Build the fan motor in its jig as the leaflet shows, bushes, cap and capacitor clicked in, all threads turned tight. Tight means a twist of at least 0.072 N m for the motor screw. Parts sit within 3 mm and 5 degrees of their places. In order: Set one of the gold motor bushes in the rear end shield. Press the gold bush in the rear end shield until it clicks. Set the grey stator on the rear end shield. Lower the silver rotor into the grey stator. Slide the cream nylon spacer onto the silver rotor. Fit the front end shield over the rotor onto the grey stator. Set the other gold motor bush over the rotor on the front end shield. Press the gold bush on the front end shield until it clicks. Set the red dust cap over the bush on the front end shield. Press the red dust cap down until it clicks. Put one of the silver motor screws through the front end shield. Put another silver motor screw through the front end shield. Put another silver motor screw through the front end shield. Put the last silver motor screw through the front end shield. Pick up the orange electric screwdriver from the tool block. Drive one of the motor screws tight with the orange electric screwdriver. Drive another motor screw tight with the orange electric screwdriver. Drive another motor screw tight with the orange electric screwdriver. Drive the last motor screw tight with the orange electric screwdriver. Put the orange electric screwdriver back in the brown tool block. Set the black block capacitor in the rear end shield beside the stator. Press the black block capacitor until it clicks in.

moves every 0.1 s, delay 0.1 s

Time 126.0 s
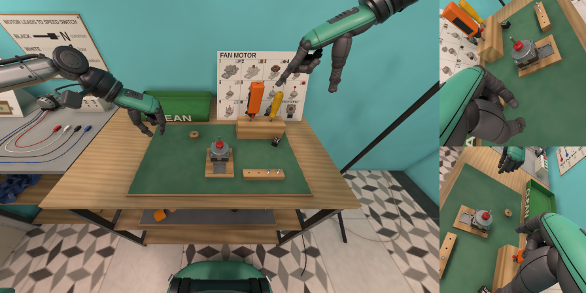C547 R552539337500600500403500526072t515488623i515605624m506544574r490540566l479539559e607546280 L452576337500600500403500475007t515469625i516438626m507456574r490460566l478461560e382526264 E500539

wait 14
R500500499500501500500t500503501i500498501
R499505498500503500500t500508502i500492502
R498511496500505500500t500511501i500489501
R496516493501507500500t500512500i500488500
R496518491501509501500t500510500i500489500
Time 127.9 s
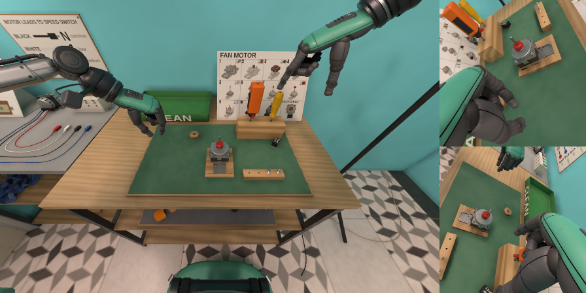C547 R551541336500600500404500529060t515495625i515597626m506544574r490540566l479539559e608547279 L452576337500600500403500475007t515469625i516438626m507456574r490460566l478461560e382525263 E500539

R495520490501510501500t500511500i500488500
R495521489500510501500t500513500i500487500
R495521489500510501500t500511500i500488500
R495521489501510501500t500510500i500488500
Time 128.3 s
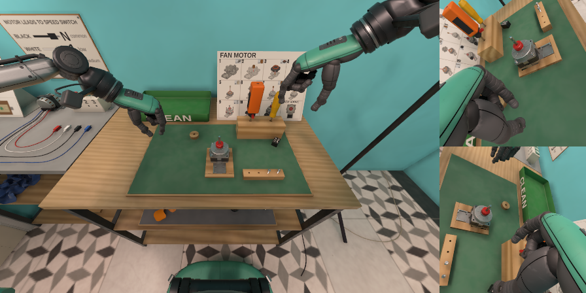C547 R550548333499600501408499540041t515508625i515584625m506543574r490540566l479539559e613551272 L452576337500600500403500475007t515469625i516438626m507456574r490460566l478461560e382525264 E500539

R495521489501510501500t500509500i500488500
R495521489501510501500t500509500i500489500
R495521490500511501500t500510500i500495500
R495522491500511501500t500503499i500495499
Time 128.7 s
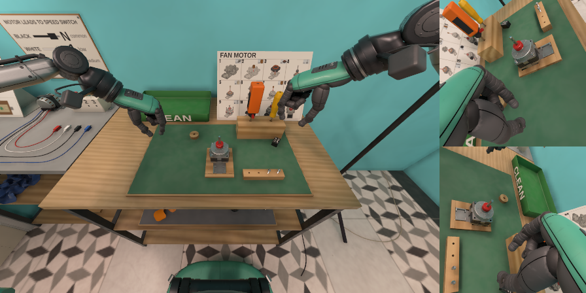C547 R547558329498600503416497554018t515522625i516567626m506543574r490540566l479539559e618553263 L452576337500600500403500475007t515469625i516438626m507456574r490460566l478461560e382526264 E500539

R495522491501510501500t501516495i502482494m500500498r500500498l500500498
R496522491501510501500t500503500i500499500m500500501r500500501l500500501
R496522491501510501500t501510498i501493498m500500499r500500499l500500499
R496523492500510501500t499494502i498509503m500500501r500500501l500500501
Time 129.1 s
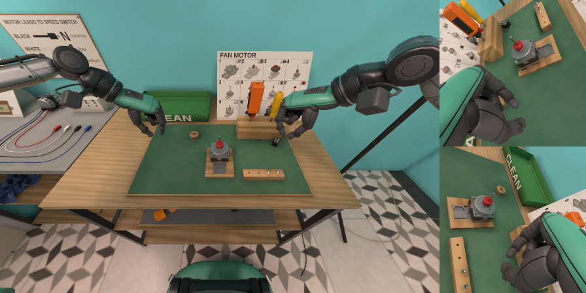C547 R545567325498600504425496566000t516534622i517554623m506543573r490540565l479539559e622554256 L452576337500600500403500475007t515469625i516438626m507456574r490460566l478461560e382526263 E500539

R496523493500510501500t500497501
R497523494501511501500i499507502
R497523495501511501500
R498523495501510501500
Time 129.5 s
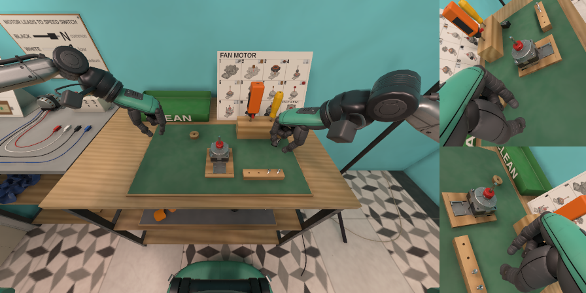C547 R544577322497600505436494576007t515531624i515562625m506544574r490540566l478539560e624553250 L452576337500600500403500475007t515469625i516438626m507456574r490460566l478461560e382525264 E500539

R498523496500510501500
R499523496501510501500
R498524497501510501500
R499523497501510500500
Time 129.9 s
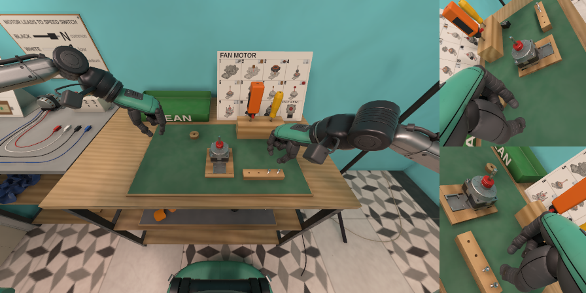C547 R543586321496600506447493585008t515530624i515563626m506544574r490540566l478539560e625554247 L452576337500600500403500475007t515469625i516438626m507456574r490460566l478461560e382525264 E500539

R499521498500509500500
R500518499500508500500
R500514500500506501500
R500511500501504500500e500502500
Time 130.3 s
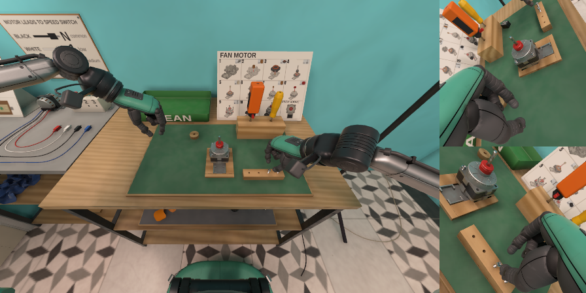C547 R543594320497600507457492590008t515530624i515563626m506544574r490540566l478539560e624557245 L452576337500600500403500475007t515469625i516438626m507456574r490460566l478461560e382525264 E500539

hold
hold
R500499500
hold
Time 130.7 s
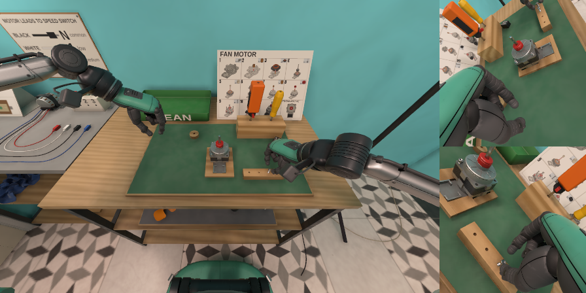C547 R543597320497600508462491592008t515530624i515563626m506544574r490540566l478539560e624557245 L452576336500600500403500475007t515469625i516438626m507456574r490460566l478461560e382525263 E500539

hold
hold
R500508499499500501500
R500514499
R500512499
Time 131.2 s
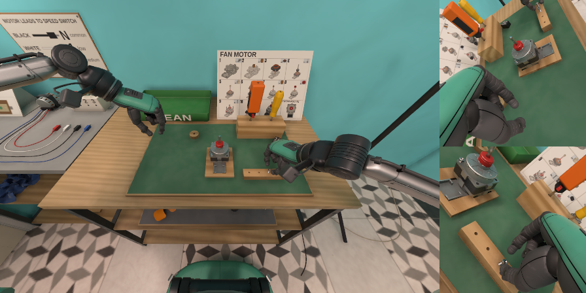C547 R543598320497600508462491592008t515530624i515563626m506544574r490540566l478539560e624557245 L452576337500600500403500475007t515469625i516438626m507456574r490460566l478461560e382525263 E500539

R500504500
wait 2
R501499500
Rt499502500i500497500
Rt500504500i501494500
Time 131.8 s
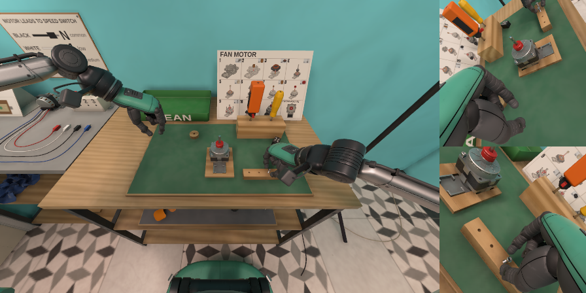C547 R543601320496600507462492592008t515530624i515563626m506544574r490540566l478539560e624558244 L452576337500600500403500475007t515469625i516438626m507456574r490460566l478461560e382525263 E500539

Rt500504500
Rt500504500i501494500
Rt500504500i500494500
Rt500504500i500494499
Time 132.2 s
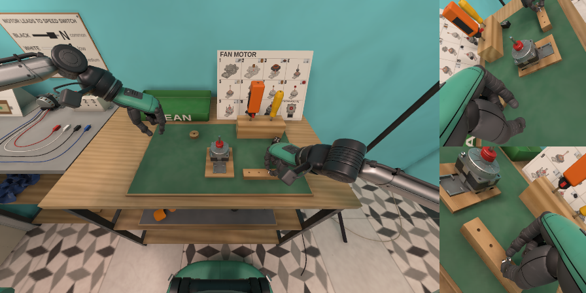C547 R543601320496600508462492592001t515534624i516557626m506543574r490540566l478539560e624558244 L452576337500600500403500475007t515469625i516438626m507456574r490460566l478461560e382525263 E500539

R500500500t500501499i500497498m500500499r500500499
Rt500501499m500500498l501500499
Rr500500498l501500498
Ri500498500m500500498
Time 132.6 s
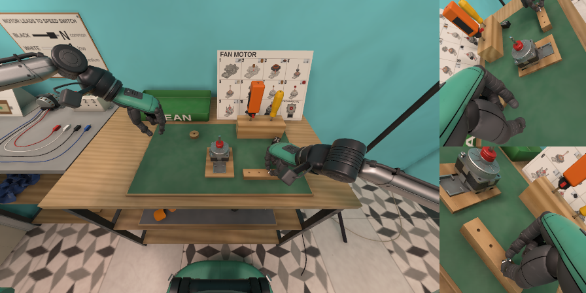C547 R543601320496600508462492592000t515534624i516555626m506543574r490540566l478539560e624558244 L452576337500600500403500475007t515469625i516438626m507456574r490460566l478461560e382525263 E500539

hold
hold
hold
R500490500
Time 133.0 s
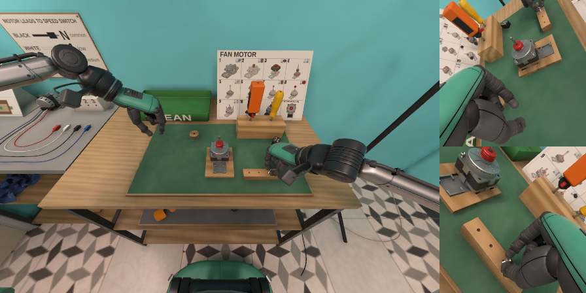C547 R543601320496600508462492592000t515534624i516555626m506543571r490540564l479539558e624558244 L452576337500600500403500475007t515469625i516438626m507456574r490460566l478461560e382525263 E500539

R500481500500501500500
R498477501500505500500
R494479502500509500500
R487483504500514500500
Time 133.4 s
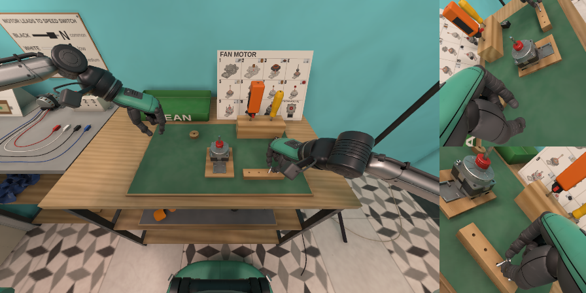C547 R543595320496600508464492593000t515534624i516555626m506543571r490540564l479539558e624557246 L452576337500600500403500475007t515469625i516438626m507456574r490460566l478461560e382525263 E500539

R483487507500518500500
R481490508500520500500
R481492508500520499500
R480492507500520499500
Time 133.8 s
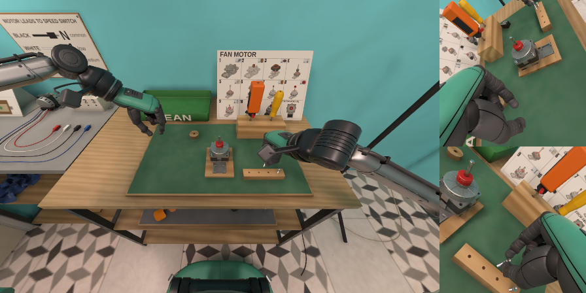C547 R537590322498600508487492599000t515534624i516555626m506543571r490540564l479539558e615568257 L452576336500600500403500475007t515469625i516438626m507456574r490460566l478461560e382525263 E500539

R479493507500520499500
R479493507500520500500
R480494508500520500500e461506531
R482495507500517500500e472489531
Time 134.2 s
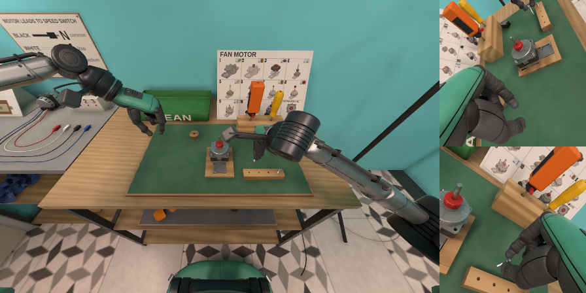C547 R529587325500600508515492599000t515534624i516555626m506543571r490540564l479539558e598576271 L452576337500600500403500475007t515469625i516438626m507456574r490460566l478461560e382525263 E500539

R483496506500515499500e490460537
R485497505500515499500e497438541 L500500500
R485496507500517500500e491428540
R482496507499519500500e480433534
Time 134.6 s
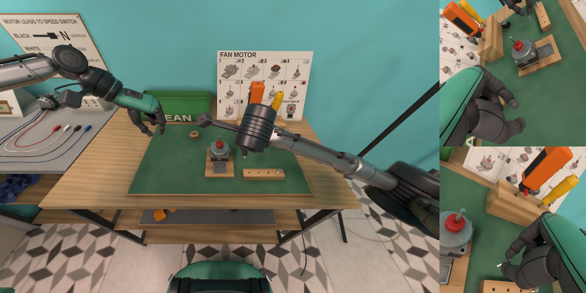C547 R521585328503600509537491593000t515534624i516555626m506543571r490540564l479539558e591564286 L452576337500600500403500475007t515469625i516438626m507456574r490460566l478461560e382525263 E500539

R481495508499520500500e470441527
R480496508500521500500e465452521
R480499508500520501500e462463516
R482504507500518500500e466473511
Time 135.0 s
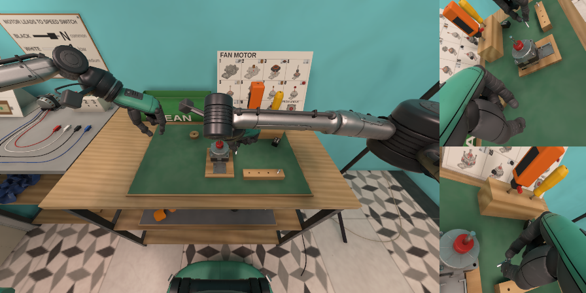C547 R514584331505600507560491579000t515534624i516555626m506543571r490540564l479539558e581540297 L452576337500600500403500475007t515469625i516438626m507456574r490460566l478461560e382525264 E500539

R490512504500511500500e478483505
R496516501e490491502
R500511499e499497500
R501504499
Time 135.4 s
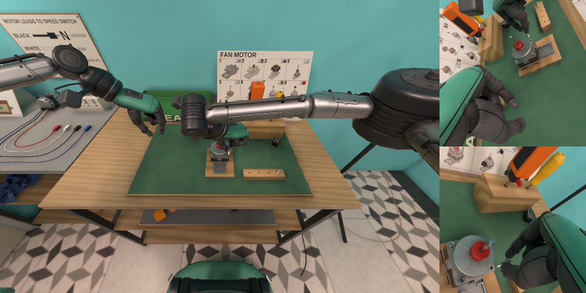C547 R509588333506600506573491568000t515534624i516555626m506543571r490540564l479539558e571532300 L452576337500600500403500475007t515469625i516438626m507456574r490460566l478461560e382525263 E500539

R500499500500500501500
R500500500
hold
R499500500
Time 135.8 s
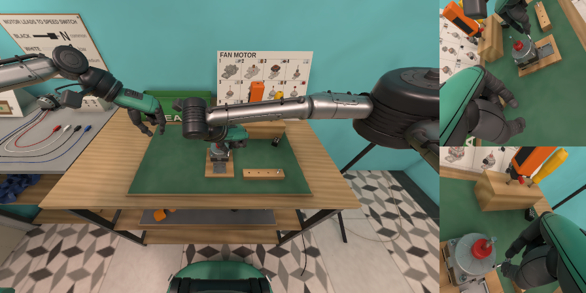C547 R509589333506600506573492568000t515534624i516555626m506543571r490540564l479539558e571532300 L452576337500600500403500475007t515469625i516438626m507456574r490460566l478461560e382525264 E500539

R498501501499500499500e495494501
R497501502e492490501
R496501502500500498500e492490501
R497501501500500499500e494491500
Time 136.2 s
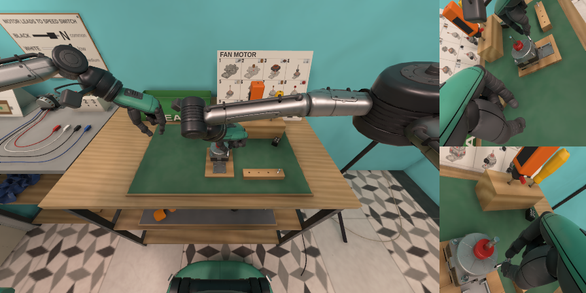C547 R509590333507600505573492568000t515534624i516555626m506543571r490540564l479539558e569530300 L452576337500600500403500475007t515469625i516438626m507456574r490460566l478461560e382525263 E500539

R499503500e496493500
R500502500e498494500
R500504499e498494500
R500502500e498495500
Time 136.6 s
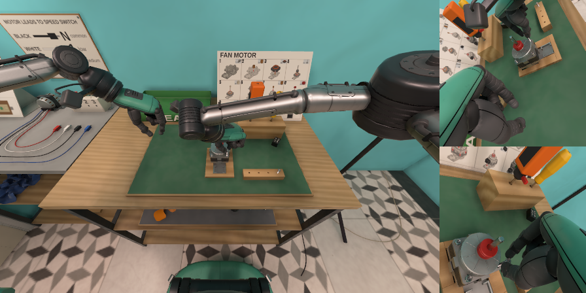C547 R508591334508600505573491568000t515534624i516555626m506543571r490540564l479539558e567527301 L452576337500600500403500475007t515469625i516438626m507456574r490460566l478461560e382526264 E500539

hold
hold
hold
hold
Re500495499
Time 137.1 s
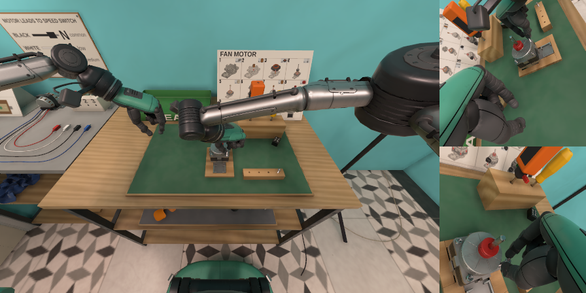C547 R508591333507600505573491568000t515534624i516555626m506543571r490540564l479539558e567525300 L452576337500600500403500475007t515469625i516438626m507456574r490460566l478461560e382525263 E500539

R501500499501500499500
R501500499e497491499
R500502499e496493500
R500502500e497496500
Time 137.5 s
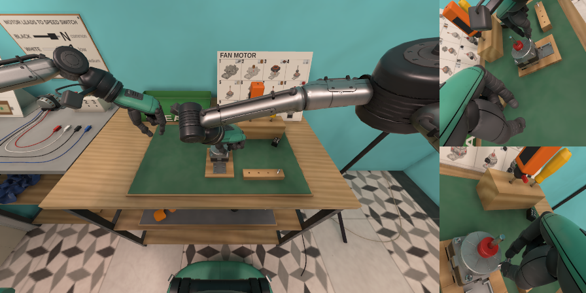C547 R508592334508599506573490568000t515534624i516555626m506543571r490540564l479539558e566524300 L452577337500600500403500475007t515469625i516438626m507456574r490460566l478461560e382526264 E500539

R500502500e499499500
hold
hold
hold
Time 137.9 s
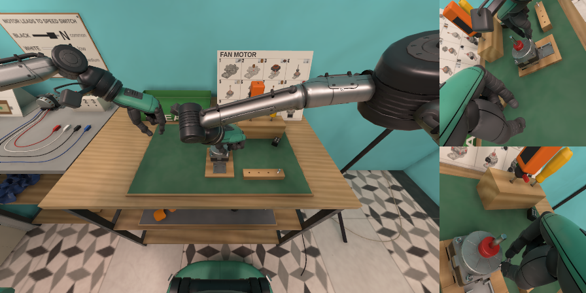C547 R508592333508599506573490568000t515534624i516555626m506543571r490540564l479539558e566522300 L452576337500600500403500475007t515469625i516438626m507456574r490460566l478461560e382525263 E500539

R500500500
hold
R500502500t501504499i501497499m500500499r500501499l500501499
R499504501498500499500i501496498m500500498r500501498l500501498
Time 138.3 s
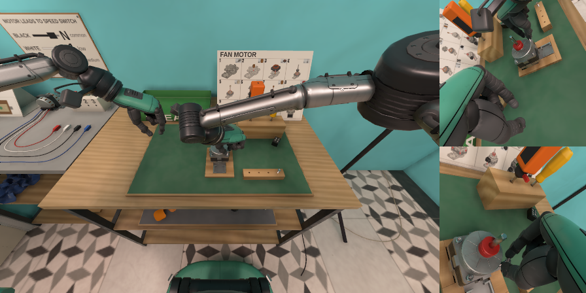C547 R508592333508599506573490568000t515534624i516555626m506543571r490540564l479539558e566522300 L452576337500600500403500475007t515469625i516438626m507456574r490460566l478461560e382525263 E500539

R499507501497500499500t501505499r500501498
R499509501498500499500i500496499m500500498r500500498
R500509500l500500499
R500508500
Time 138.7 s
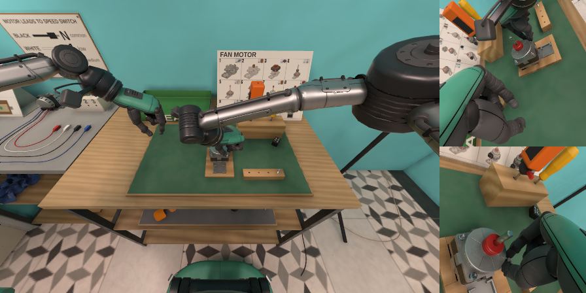C547 R508595334510599504573491568000t514535624i516556626m506544569r490541562l479540556e564524301 L452576337500600500403500475007t515469625i516438626m507456574r490460566l478461560e382525264 E500539

R500504500
hold
Rt501502500i501497499
Rt500499500i500499500
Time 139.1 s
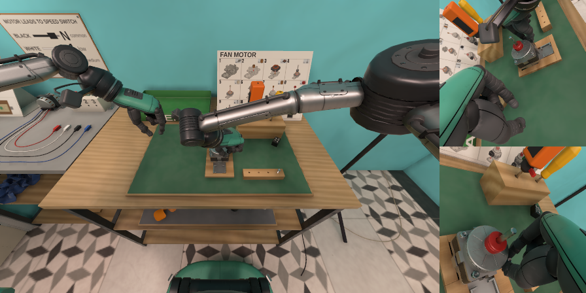C547 R508596334509599504573491568000t514536624i516556626m506544569r490541561l478540555e564525301 L452576337500600500403500475007t515469625i516438626m507456574r490460566l478461560e382525264 E500539

Ri500501500
Rt500497500i500501500
R500502500t500496500i500502499
Rt500495501i499503500
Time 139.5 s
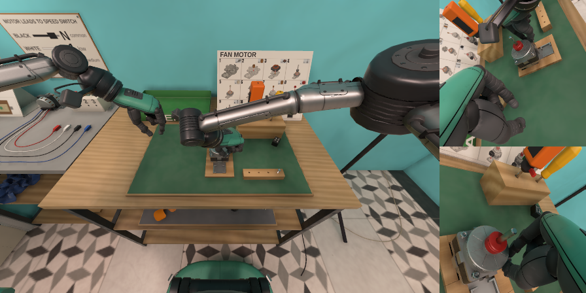C547 R508596334509599504573491568000t514536623i516557626m506544569r490541561l478540555e564525301 L452576337500600500403500475007t515469625i516438626m507456574r490460566l478461560e382525264 E500539

Rt500493501i499505500
Rt500492501
Rt501496500i500504499m500500501r500500501l500500501
Rt501500500i500502500
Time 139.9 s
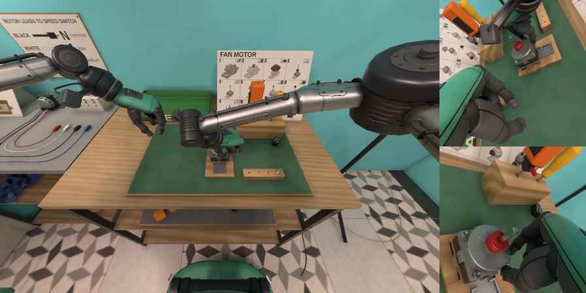C547 R508597334510599504573491568009t514529624i515562626m506544569r490541561l478540555e564525301 L452576337500600500403500475007t515469625i516438626m507456574r490460566l478461560e382525263 E500539

hold
hold
Rt500501500
R500498500
R500491500
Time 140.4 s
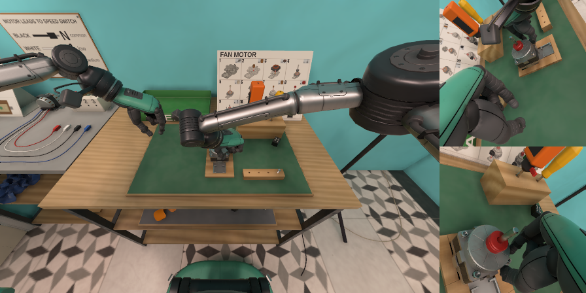C547 R508597334510599504573491568009t514529624i515563626m506544569r490541562l478540556e564525301 L452576337500600500403500475007t515469625i516438626m507456574r490460566l478461560e382525263 E500539

R500482500m500500501
R500477500t500501500m500500502r500500502l500500501
R502478499500499500500m500500502l500500502e505486497
R511482497500494500500m500500502r500500502e515480494
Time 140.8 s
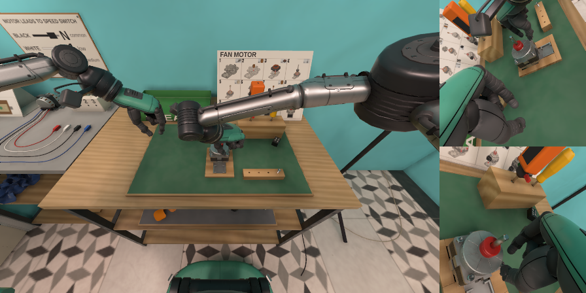C547 R508591334510599504573491568008t514530624i515563626m506543570r490541563l478540556e565523300 L452576337500600500403500475007t515469625i516438626m507456574r490460566l478461560e382525263 E500539

R522488493500488500500m500500502r500500502e529474489
R531496490500484501500m500500502l501500501e540481486
R534501488500481501500m500500502e548489483
R535505488499481501500e553499480
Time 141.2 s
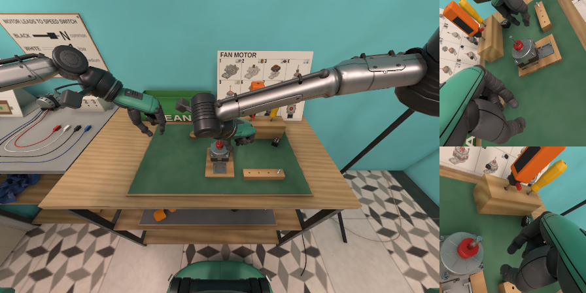C547 R515586332508599506562490577008t515531624i515563626m506543573r490541565l478540558e575514296 L452576337500600500403500475007t515469625i516438626m507456574r490460566l478461560e382525263 E500539

R535505488499481501500l500499501e554505476
R535507488500481501500e554509471
R535508488500481501500e552508465
R534508488500481501500e551509459
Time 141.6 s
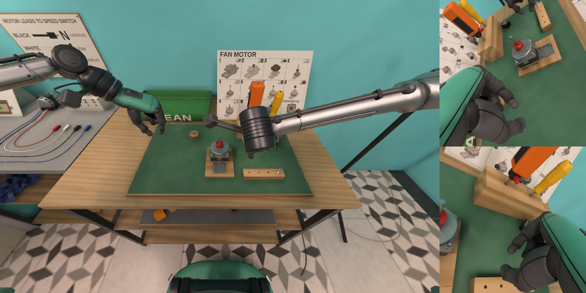C547 R527588327506600507542492590008t515531624i515563626m506543574r490541566l479539559e597515287 L452576337500600500403500475007t515469625i516438626m507456574r490460566l478461560e382525263 E500539

R534509488500481501500e549514453
R533511488500481501500e548521447
R531512489500481502500e542529441
R525514491500484501500e532533448
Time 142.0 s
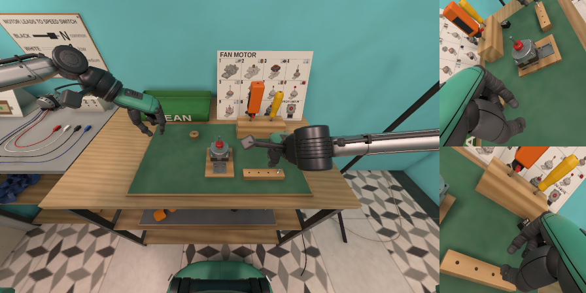C547 R543592322502600508514492599008t515531624i515563626m506543574r490541566l478539559e617521268 L452576337500600500403500475007t515469625i516438626m507456574r490460566l478461560e382525263 E500539

R519513494501488501500e519526460
R510509497e510513478
R504504500500498500500
R500500501
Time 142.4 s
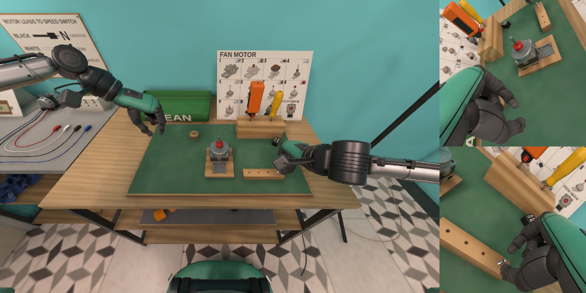C547 R551597320499600509496491600008t515531624i515563626m506543574r490541566l478539559e626531252 L452576337500600500403500475007t515469625i516438626m507456574r490460566l478461560e382525264 E500539

R500500500500500500500
hold
hold
R500507500
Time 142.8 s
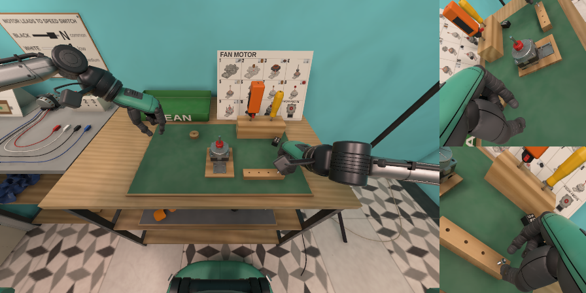C547 R551597320500600509496491600008t515531624i515563626m506543574r490541566l478539559e626531251 L452576337500600500403500475007t515469625i516438626m507456574r490460566l478461560e382525263 E500539

R499513501
R499511501
R500504500
hold
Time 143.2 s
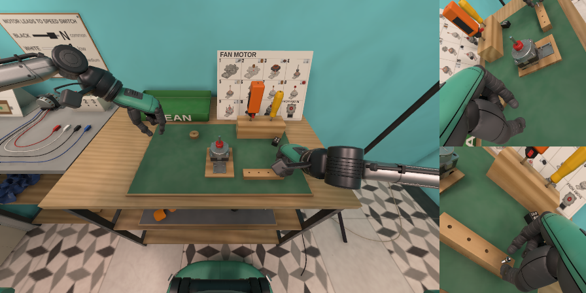C547 R551601320500600509496491600008t515531624i515563626m506543574r490541566l478539559e626532253 L452576337500600500403500475007t515469625i516438626m507456574r490460566l478461560e382525263 E500539

hold
hold
hold
R499500501t500502500i500495499
Rt501504500i501493499
